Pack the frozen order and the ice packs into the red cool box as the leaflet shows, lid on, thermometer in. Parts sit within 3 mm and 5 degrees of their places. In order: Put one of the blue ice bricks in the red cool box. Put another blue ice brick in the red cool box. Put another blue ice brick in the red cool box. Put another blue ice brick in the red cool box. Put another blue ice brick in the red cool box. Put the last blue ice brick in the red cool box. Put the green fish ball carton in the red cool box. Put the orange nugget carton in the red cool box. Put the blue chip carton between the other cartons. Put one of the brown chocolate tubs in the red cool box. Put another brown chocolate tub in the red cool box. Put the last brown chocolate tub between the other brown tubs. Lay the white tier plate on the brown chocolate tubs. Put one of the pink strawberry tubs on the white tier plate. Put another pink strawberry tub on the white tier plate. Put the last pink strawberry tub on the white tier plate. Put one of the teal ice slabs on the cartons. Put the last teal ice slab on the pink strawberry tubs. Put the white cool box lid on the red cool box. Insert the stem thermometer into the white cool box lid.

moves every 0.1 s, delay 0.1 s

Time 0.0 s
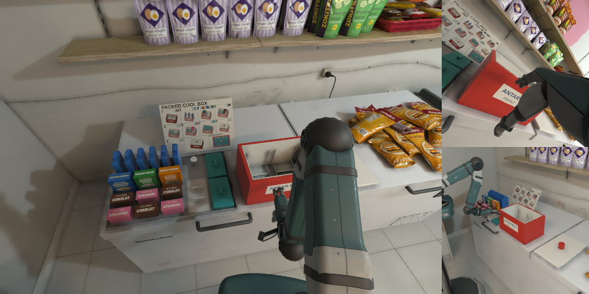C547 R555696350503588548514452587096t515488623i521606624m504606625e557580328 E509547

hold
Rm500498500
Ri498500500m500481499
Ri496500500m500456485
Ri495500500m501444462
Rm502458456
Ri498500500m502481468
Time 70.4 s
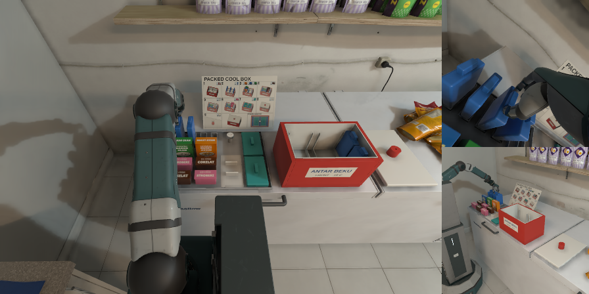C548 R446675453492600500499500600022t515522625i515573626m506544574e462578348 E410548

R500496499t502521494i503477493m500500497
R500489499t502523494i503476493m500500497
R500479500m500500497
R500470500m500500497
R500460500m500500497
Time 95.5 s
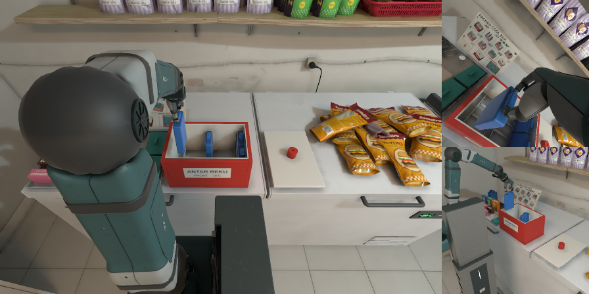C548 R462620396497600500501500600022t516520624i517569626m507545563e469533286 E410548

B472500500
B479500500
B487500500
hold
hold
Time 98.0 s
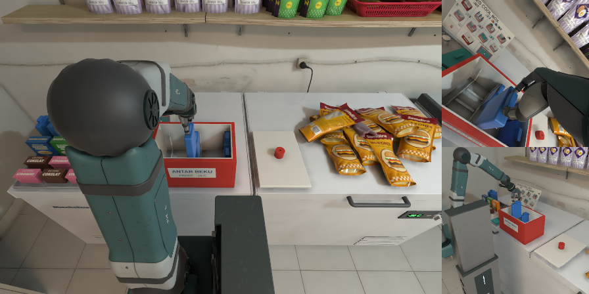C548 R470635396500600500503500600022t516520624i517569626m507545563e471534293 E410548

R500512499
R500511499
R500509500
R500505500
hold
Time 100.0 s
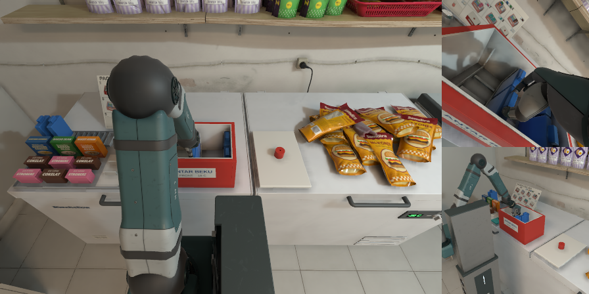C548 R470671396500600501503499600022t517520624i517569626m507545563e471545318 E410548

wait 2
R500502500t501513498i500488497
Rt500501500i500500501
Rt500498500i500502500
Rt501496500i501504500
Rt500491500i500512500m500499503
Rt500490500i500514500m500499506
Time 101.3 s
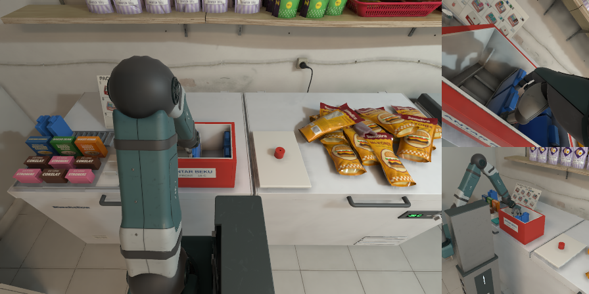C548 R470671396500600500503500600041t516510624i515588625m507543573e472545318 E410548

Rt500513499i501485500m500500497
Rt500517498i501481499
Rt501511499m500500497
R500497500t500509499m500500497
R500490501t500506500i500497500m500500497
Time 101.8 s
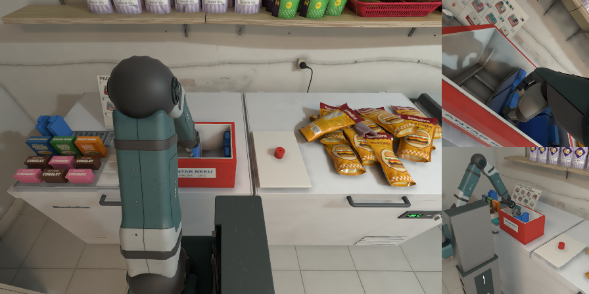C548 R470671396500600500503500600022t515521624i516572625m507544570e471545318 E410548

R500481501t500504500i500499500m500500497
R500471500t500502500i500499500m500500497
R500469502t500498500i500502500m500501499
R498474508t500488500i500510500m500500506
R495483520
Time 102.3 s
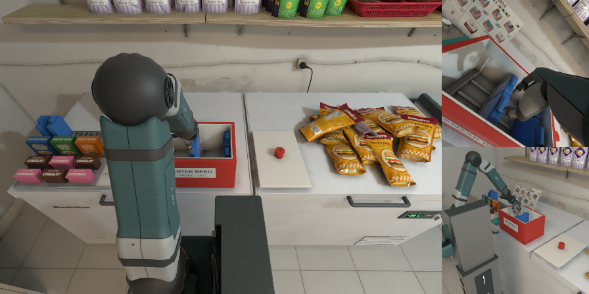C548 R470659397500600501503499600022t515522624i515573625m507544566e471541311 E410548

R492491533500500501500m500500506
R490497543500500501500m500500503
R488498548500499501500
R487498550500499501500
R486498551
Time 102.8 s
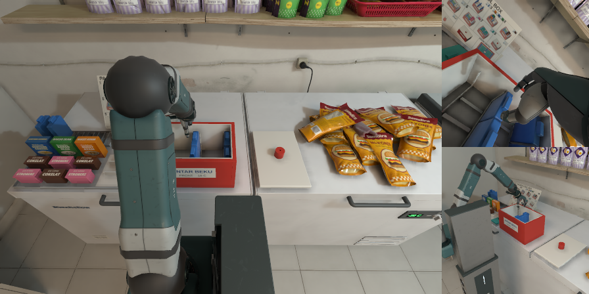C548 R465655417498600500502500600036t515512624i516581625m507543574e470545318 E410548

R487499551501500502500
R487499551
R487498550501500501500
R488498547
R490499539501500501500
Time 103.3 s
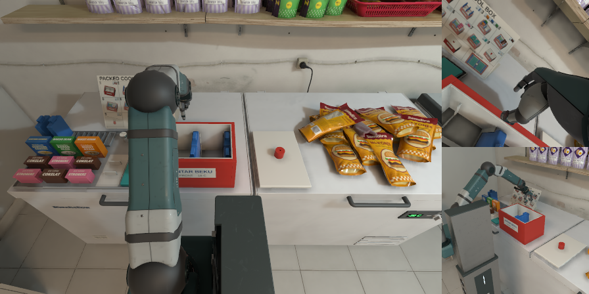C548 R458654444496600499501501600036t515512624i516581625m507543574e468560335 E410548

R493499528
R495499516
hold
hold
hold
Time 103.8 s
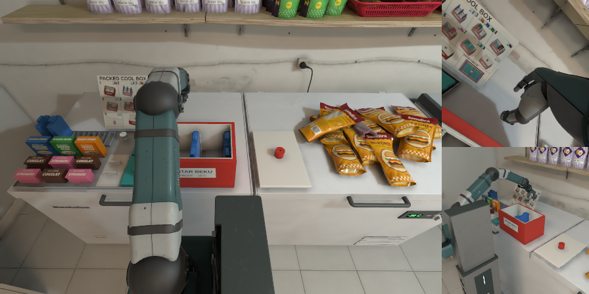C548 R456654455495600500501501600036t515512624i516581625m507543574e466570343 E410548

B501500500
B506500500
B513500500
B520500500
B527500500
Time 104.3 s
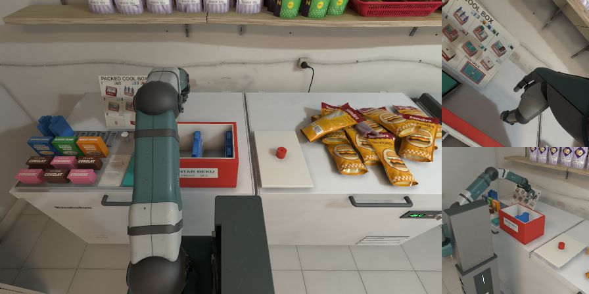C548 R455654455495600500501500600036t515512624i516581625m507543574e467570343 E410548

B533500500
B539500499
B545500499
B551500500
B556500500
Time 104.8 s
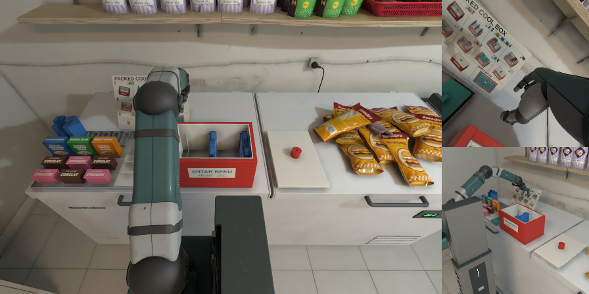C548 R455654455495600500501500600036t515512624i516581625m507543574e469570343 E410548

B559500500
B563500499
B567500499
B569500499
B571500500
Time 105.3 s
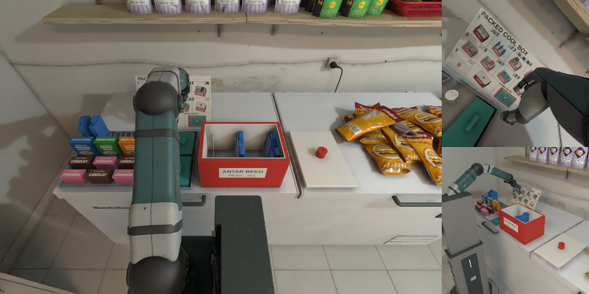C548 R455654455495600500501500600036t515512624i516581625m507543574e470570343 E410548

B573500500
B574500500
B573500499
B572500499
B572500499
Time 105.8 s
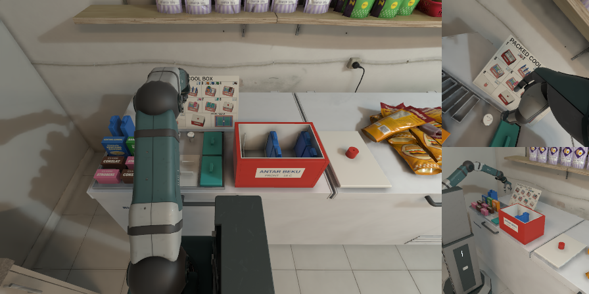C548 R456654455495600500501500600036t515512624i516581625m507543574e470570343 E410548

B570500500
B567500500
B563500500
B560500499
B555500499
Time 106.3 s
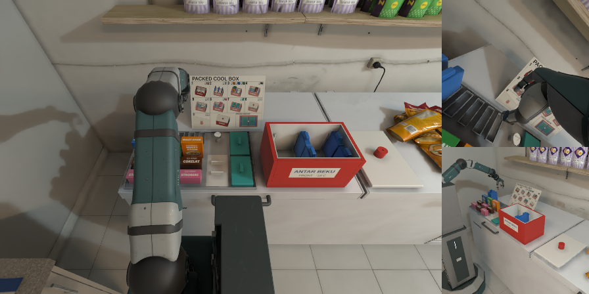C548 R456654455495600500501500600036t515512624i516581625m507543574e469570343 E410548

B550500499
B545500500
B540500500
B533500500
B527500500
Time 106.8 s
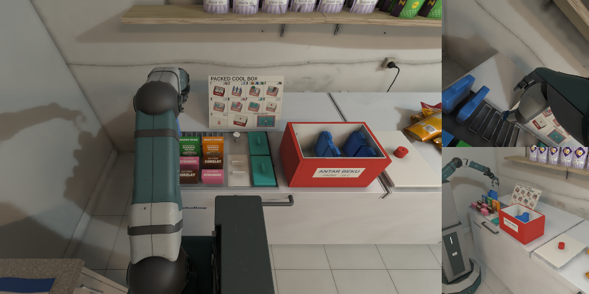C548 R456654455495600500501500600036t515512624i516581625m507543574e468570343 E410548

B520500500
B513500500
B506500500
hold
hold
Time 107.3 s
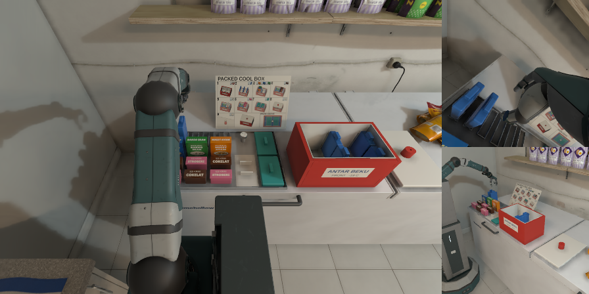C548 R456654455495600500501500600036t515512624i516581625m507543574e467570343 E410548

hold
hold
R497506499t500498500i500502500
R494514499500499500500
R490523498
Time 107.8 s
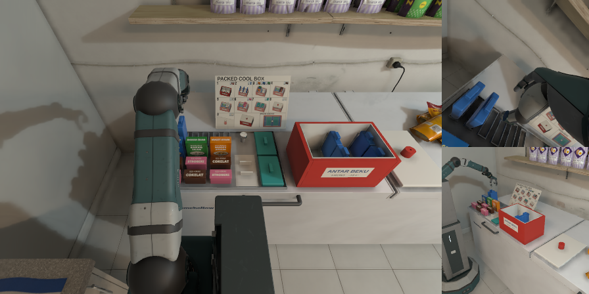C548 R455656455495600500501500600037t515511624i516582625m507543574e466570344 E410548

R487528498500499501500
R489527498
R493523499
R496520499
R498518499
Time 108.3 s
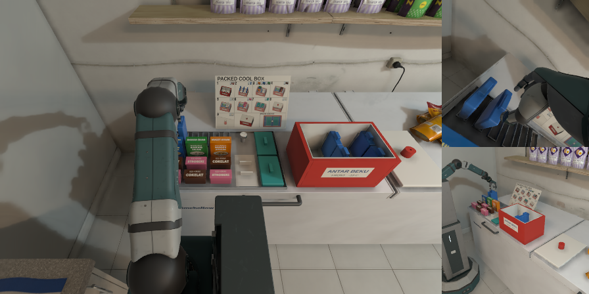C548 R450669454494600500500500600038t515510624i516583625m507543574e464575347 E410548

R499516499
R500513500
R500508500
hold
hold
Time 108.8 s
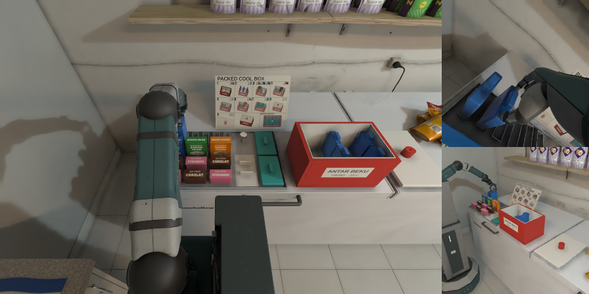C548 R450675454494600500500500600038t515510624i516583625m507543574e463579349 E410548

Ri500501501
Ri499501501
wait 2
Ri500501500
hold
R500501500500500500500
hold
Rt500506500i500496499
Rt500512500i500490499
Rt500512501i500489500
Rt500511500i500488500
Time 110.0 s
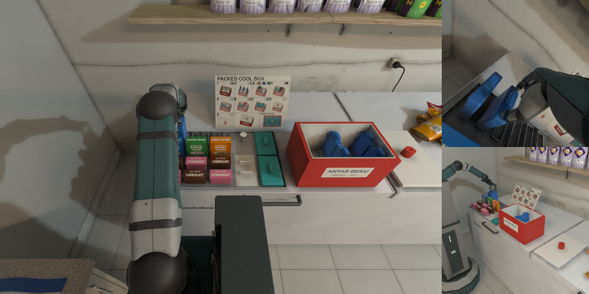C548 R450675454494600500500500600029t515517624i515578625m507543574e463579349 E410548

Rt500509500i500490500
Rt500503499i501493499m500500499
Rt501512497i502486497m500500497
Rt502520494i503478494
R500499499i503480494m500500497
R500493500t502523494i503476493m500500497
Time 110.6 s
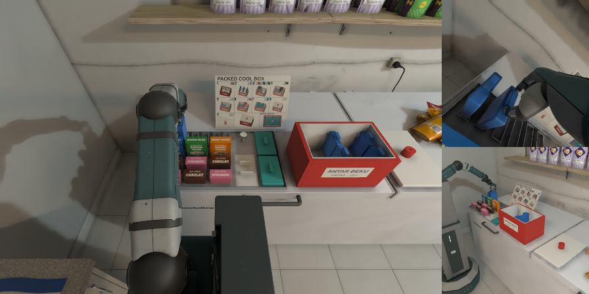C548 R450675454494600500500500600020t515523624i515572625m507543571e463579349 E410548

R500485500m500500497
R500473500m500500497
R500463499m500500497
R500455500
R500450500m500500497
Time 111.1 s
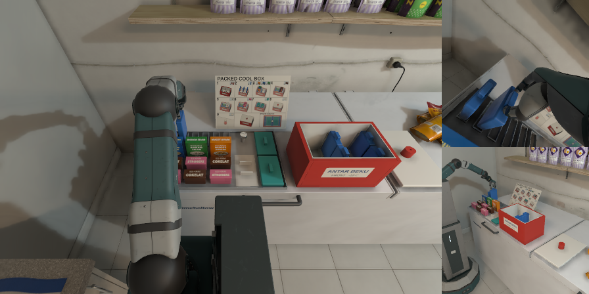C548 R450663453494600500500500600020t515522624i514571625m507544567e464574346 E410548

R500448500
R501448499
R501450496t502524493m500501498
R501454490
R502463479
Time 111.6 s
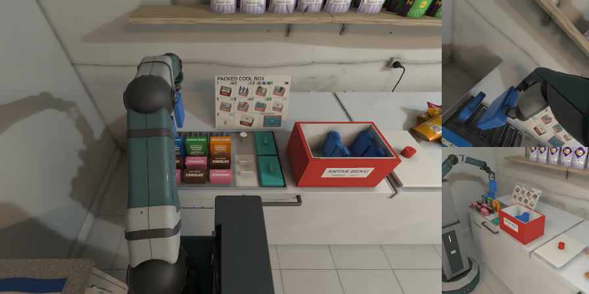C548 R450637452494600500500500600020t515522624i514571625m507544564e464564339 E410548

R503471468
R504478459
R505482454
R505485454
R504487458
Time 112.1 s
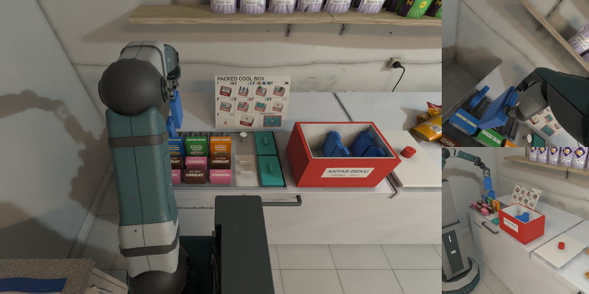C548 R452624433494600501500499600021t515523624i514571625m507545563e466548322 E410548

R503490469
R502493480
R501497490
hold
hold
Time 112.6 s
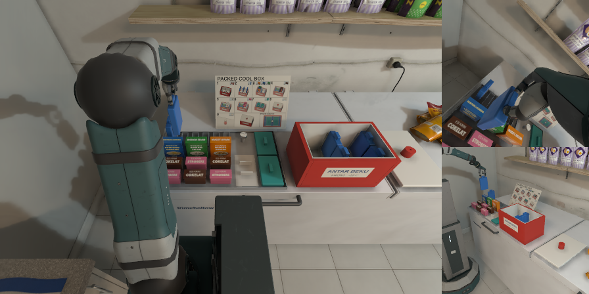C548 R453621421494600500500500600021t515523624i514571625m507545563e467540308 E410548

hold
B498500500
B493500500
B486500500
B477500500
